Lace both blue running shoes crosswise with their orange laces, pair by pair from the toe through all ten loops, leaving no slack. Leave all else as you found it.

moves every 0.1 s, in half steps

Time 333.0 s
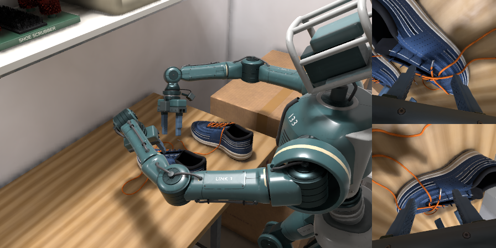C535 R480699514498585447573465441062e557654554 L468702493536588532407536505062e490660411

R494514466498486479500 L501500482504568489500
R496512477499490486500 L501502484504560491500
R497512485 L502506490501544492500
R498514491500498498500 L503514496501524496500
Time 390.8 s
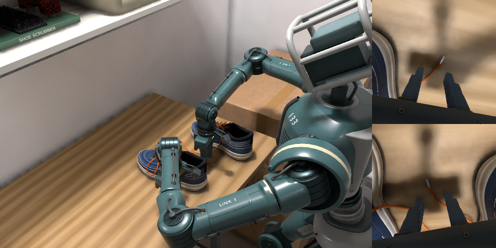C535 R512722506500600500453500412036e561647558 L484723458500600500442500419036e492668383

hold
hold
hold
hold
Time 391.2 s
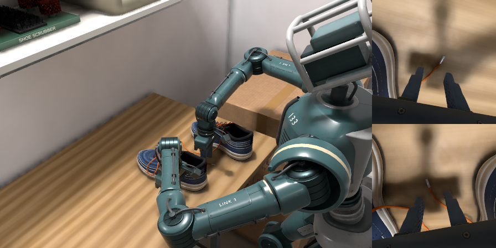C535 R512722506500600500453500412036e561647558 L484723458500600500442500419036e492668383

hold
R500500500500498500478 L500502500500502500478
R500506500500492500500 L500506500500512500500
R500510500500484500500 L502512500498524500500
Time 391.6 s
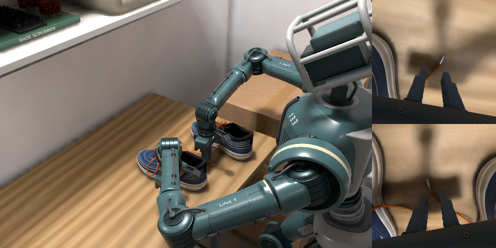C535 R512723506500600501457500410017e561647558 L484724458500600500437500422022e492668383

R500514500498480500500 L502516500498530500500
R500514502498480500500 L500516498500528500500
R502516502500488500500 L500512498500516498500
R500514500 L500506500
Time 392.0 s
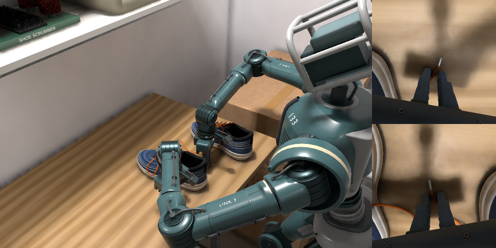C535 R512726506500600500467500406014e562649558 L484727458501600500425500433014e492669383

R500510500
R500506500500500500486 L500500500500500500486
hold
hold
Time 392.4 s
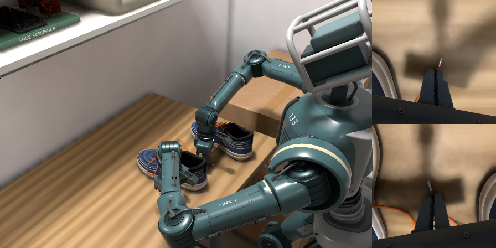C535 R512727506500600500467500405003e561650558 L484727458501600500425500433000e492669383

hold
R501502504
hold
hold
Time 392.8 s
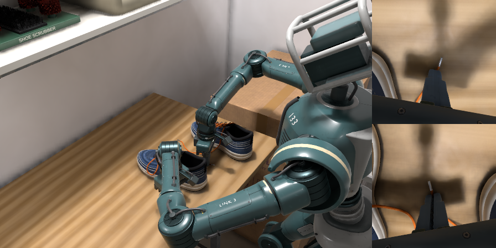C535 R512727506500600500467500405002e561650558 L484727458501600500425500433000e492669383

hold
hold
hold
L500500500500500500514
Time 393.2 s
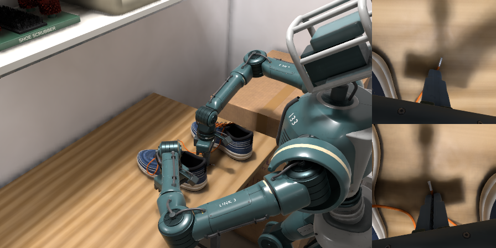C535 R512727506500600500467500405002e561650558 L484727458501600500425500433000e492669383

hold
hold
hold
L500496500500500500522
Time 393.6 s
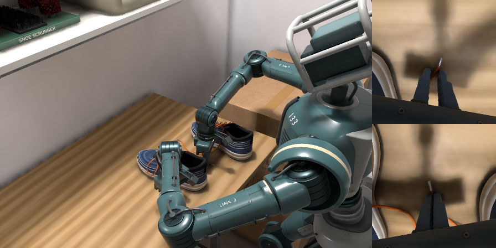C535 R512727506500600500467500405002e561650558 L484727458501600500425500433018e492669383

L500480500
L500466502
L500476502
L500492500
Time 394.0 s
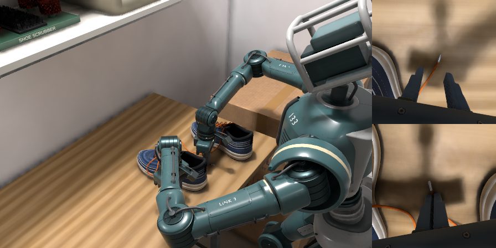C535 R512727506500600500467500405002e561650558 L484722458501600500425500433036e492667383

hold
hold
L500502500502504502476
L500508502505516505500
L500516502507528505500
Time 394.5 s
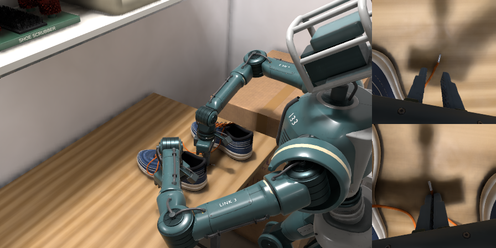C535 R512727506500600500467500405002e561650558 L484723458499600502420500440021e492667382

L498520500509534506500
L498518500509532506500
L500516500505518505500
L500516500502506502500
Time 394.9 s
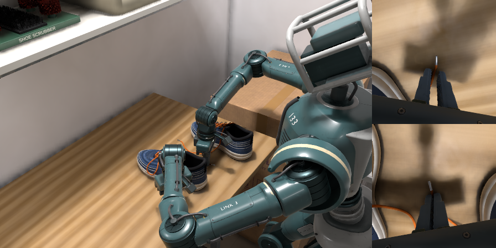C535 R512727506500600500467500405002e561650558 L484727458496600508411500455012e493669379

hold
L500502500500500500488
hold
hold
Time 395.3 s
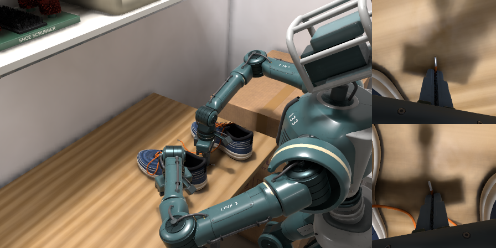C535 R512727506500600500467500405002e561650558 L484727458496600508411500455003e493669379

hold
hold
L500502500
hold
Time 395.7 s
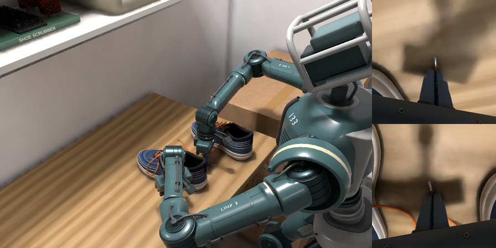C535 R512727506500600500467500405002e561650558 L484727458496600508411500455003e493669379

hold
L500502500
hold
hold
hold
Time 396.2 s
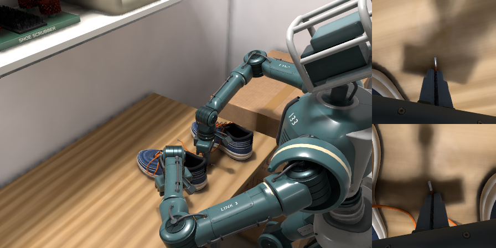C535 R512727506500600500467500406002e561650558 L484727458496600508411500455003e493669379

hold
hold
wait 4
R495458507500498500500 L494464501
R489412514500494500500 L486428501500502500500
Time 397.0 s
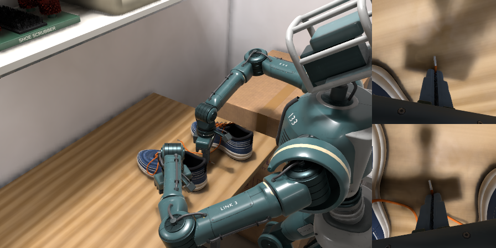C535 R511721507500600500468500405002e562648559 L483722458496600508411500455003e493668379

R480388523500480500500 L480408496500512500500
R474388530500462498500 L476412489500524498500
R467388537500450498500e510444502 L469414482500536498500
R466388540500442500500 L464418475500542500500
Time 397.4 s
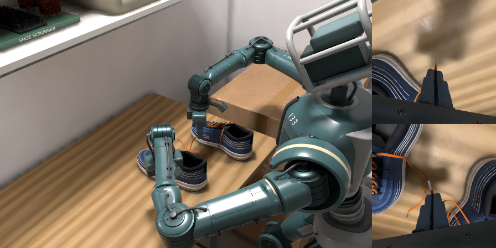C535 R506697514500600500497500400002e564637560 L478703456498600509403500474003e492660377

R466388542500440500500 L459426468498542500500
R467394545500442498500 L452438463498538500500
R478406553500444498500 L441450455498530500500
R494422564500450500500 L436462449496522499500
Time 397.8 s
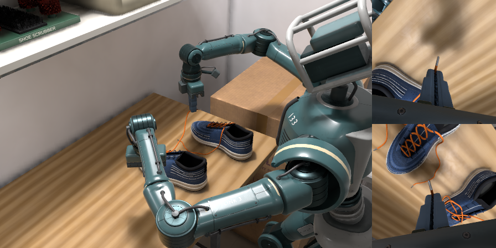C535 R501675525500600500539500408002e566629559 L466691447500600508400500499003e492653374

R516444580500460500500e538480523 L429468446494516501500
R534464592500468500500e553488534 L425474443494514501500
R546484600500476500500e565504543 L425476441494514501500
R554500604500482500500e573514544 L425476441494512501500
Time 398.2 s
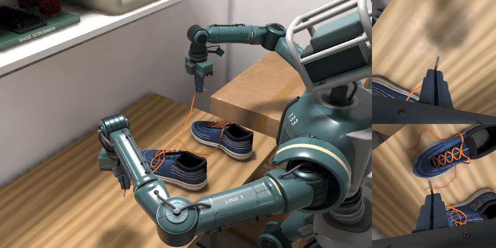C535 R508668545500600500558500418002e577627566 L450685435501600504401500510003e492649372

R559518600500488498500e574518540 L423474443496512501500
R557532596500492498500e571520534 L425476443496512501500
R553538587 L433478447496512501500
R548536580 L442480449496510501500
